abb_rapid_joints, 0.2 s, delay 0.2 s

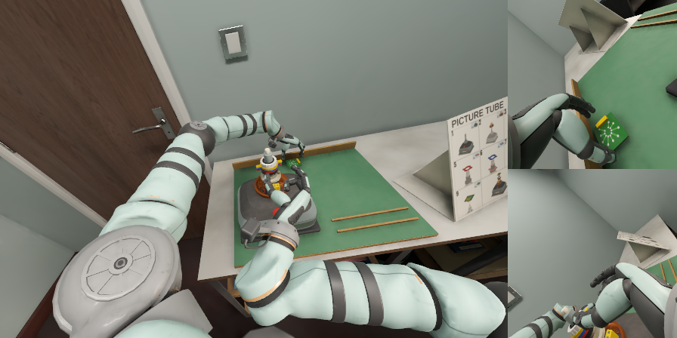R joints 91 -2 -80 108 26 -134 -131, 387 231 1037, 52 85 12, 85 -52 0, 32, tips 13 9 104, 13 70 105, 5 37 63. L joints 88 67 -93 54 -56 51 116, 671 391 832, 0 0 -100, -81 59 0, 65, tips 13 0 105, 20 -78 105, 5 -78 105. Torso joints 169. Base. Head 44 32. Camera 176 64 1291, 48 59 -65, 67 -72 -15
T_ROB_R: MoveAbsJ [90.6,-2.0,-80.2,108.0,25.5,-133.6,-131.4], vmax, fine, tool0;
T_ROB_R: g_MoveTo 32.2;
T_ROB_R: Set_thumb [12.7,8.6,104.5];
T_ROB_R: Set_index [12.8,70.2,105.1];
T_ROB_R: Set_middle [5.3,36.5,62.9];
T_ROB_L: MoveAbsJ [87.7,67.1,-92.8,53.6,-56.1,50.6,116.2], vmax, fine, tool0;
T_ROB_L: g_MoveTo 65.3;
T_ROB_L: Set_thumb [12.9,-0.3,104.6];
T_ROB_L: Set_index [20.0,-78.4,105.4];
T_ROB_L: Set_middle [5.3,-78.1,105.3];
Set_torso [168.9];
Set_base [0.0,0.0,0.0];
Set_head [43.6,31.8];

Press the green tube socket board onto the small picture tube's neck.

T_ROB_R: MoveAbsJ [92.5,-2.3,-80.7,106.2,26.9,-132.7,-130.0], vmax, fine, tool0;
T_ROB_R: g_MoveTo 32.3;
T_ROB_R: Set_thumb [12.8,8.5,104.5];
T_ROB_R: Set_index [12.9,70.3,105.1];
T_ROB_R: Set_middle [5.3,36.4,62.9];
T_ROB_L: MoveAbsJ [87.4,66.8,-92.5,53.1,-55.8,50.9,115.8], vmax, fine, tool0;
T_ROB_L: g_MoveTo 65.7;
T_ROB_L: Set_thumb [12.1,-0.5,104.5];
T_ROB_L: Set_index [20.1,-78.3,105.4];
T_ROB_L: Set_middle [5.2,-77.5,105.3];
Set_head [43.5,31.7];
